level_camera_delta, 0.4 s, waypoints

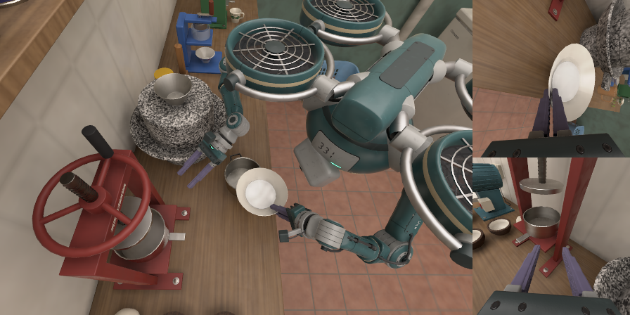R -121 642 309, -67 50 -55, -63 0 78, 45. L 166 723 242, -38 77 51, -36 -63 69, 4. Camera 882, 5 85 52, 100 -5 0

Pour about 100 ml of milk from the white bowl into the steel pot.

R500500500 L500499512502506502496
